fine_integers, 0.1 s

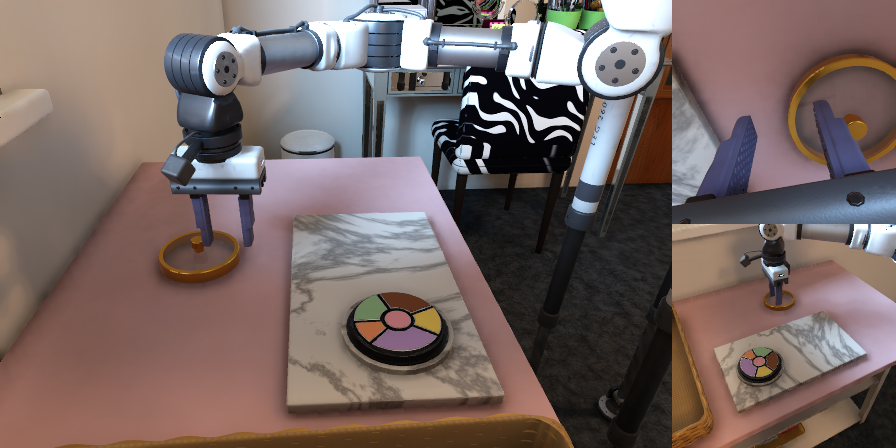R 810 150 63, -1 1 -100, 100 -10 -1, 44. Base. Camera 698 718 413, -5 -86 -51, -100 6 0
80993,15023,6294,-23129,-21020,44,4445,0,0,0

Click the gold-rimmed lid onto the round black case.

84624,12429,6199,-23169,-21050,-4,4445,9,-1,-1
